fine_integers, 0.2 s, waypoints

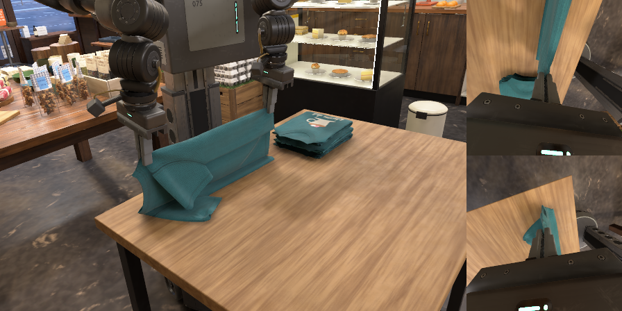R 539 -432 165, -12 -4 -99, -97 -19 13, 4. L 461 -44 164, -12 -3 -99, -97 -19 13, 3. Camera 1255 -646 509, -77 46 -44, 54 84 -6
53940,-43189,16470,23476,-19241,-1091,359,46063,-4357,16439,23448,-19259,-1134,324

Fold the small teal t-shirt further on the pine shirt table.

52043,-43589,17314,23370,-19120,-1293,38,44185,-4724,17313,23331,-19156,-1343,3
